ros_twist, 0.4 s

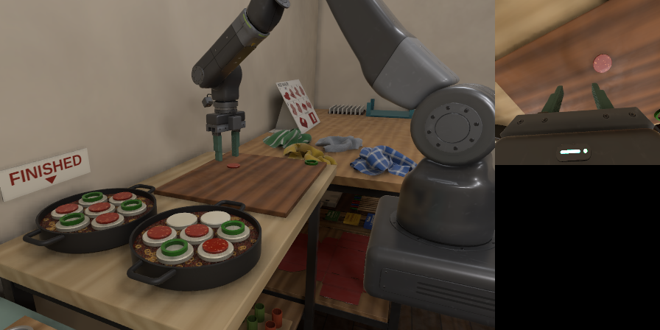R 592 -206 72, 0 0 -100, -30 -95 0, 55. Base. Camera 140 616 320, 41 -87 -29, -91 -42 -1

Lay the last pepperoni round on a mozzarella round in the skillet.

twist: {linear: {x: 0.034, y: -0.149, z: -0.044}, angular: {x: 0.01, y: 0.00, z: 0.00}}
gripper: {position: 0.055}
cmd_vel: {linear: {x: 0.000, y: 0.000}, angular: {z: 0.000}}
